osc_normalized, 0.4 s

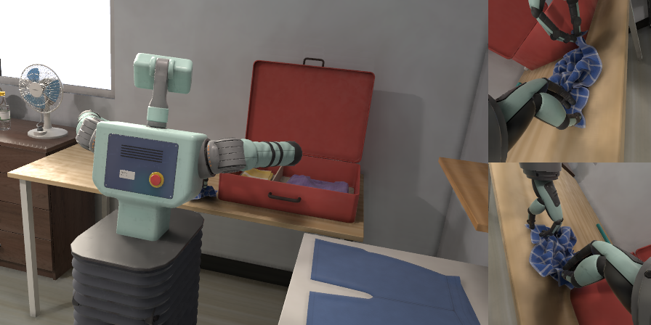R 436 -50 69, 0 0 -100, 84 54 0, 0, tips 12 36 102, 15 48 104, 4 48 104. L 444 77 12, 0 0 -100, -76 64 0, 17, tips 13 -26 103, 18 -55 104, 3 -57 104. Base. Camera -1212 -583 748, 93 21 -31, 25 -97 8

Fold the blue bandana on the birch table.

[0.000, 0.000, 0.000, 0.000, 0.000, 0.000, 1.00, 0.000, 0.000, 0.000, 0.000, 0.000, 0.000, 0.000, 0.000, 0.000, 0.015, -0.015, -0.005, 0.000, 0.000, 0.000, 1.00, -0.001, -0.007, -0.003, 0.000, 0.015, -0.002, 0.000, 0.026, -0.001, 0.000, 0.000, 0.000]
